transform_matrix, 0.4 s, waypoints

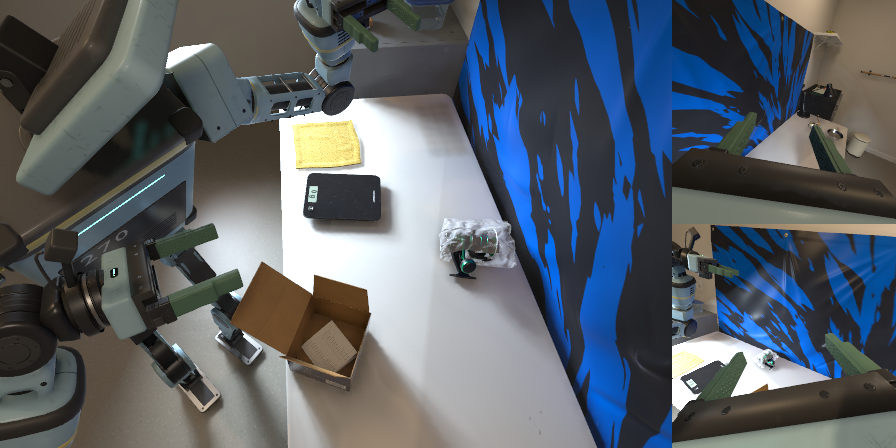R 417 11 513, 38 92 -7, 86 -33 40, 110. L 360 443 583, 96 -26 -11, -27 -96 -9, 74. Camera 690 -99 930, -37 45 -81, 77 64 0
right matrix: -0.343 0.857 0.384 0.417 0.213 -0.328 0.921 0.011 0.915 0.398 -0.070 0.513; gripper: 0.110
left matrix: 0.076 -0.273 0.959 0.360 -0.118 -0.957 -0.263 0.443 0.990 -0.093 -0.105 0.583; gripper: 0.074

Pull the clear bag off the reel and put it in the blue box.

right matrix: -0.344 0.857 0.385 0.417 0.212 -0.328 0.921 0.011 0.915 0.399 -0.069 0.514
left matrix: 0.248 -0.153 0.957 0.410 -0.077 -0.987 -0.138 0.511 0.966 -0.040 -0.257 0.440; gripper: 0.046
